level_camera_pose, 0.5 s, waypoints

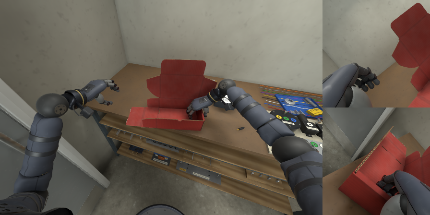R 199 526 449, 5 100 2, -100 5 2, 51, tips 15 11 124, 20 79 125, 2 75 125, -13 78 122, -28 79 109. L -217 356 429, 25 83 50, -37 56 -74, 48, tips 15 -16 124, 21 -78 125, 4 -79 125, -12 -79 122, -27 -81 109. Base. Head 8 45. Camera 1366, 0 71 71, 100 0 0
R550631362505600502400505502051t500500500i500500500m500500500r500500500l500500500 L446589357525583550463556426048t500500500i500500500m500500500r500500500l500500500 B500500500 E500500

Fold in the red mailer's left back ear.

R550634362505600500400505503051t500503500i501500500m501504500r501502500l501503499 L446589357525583550463556426047r500499500
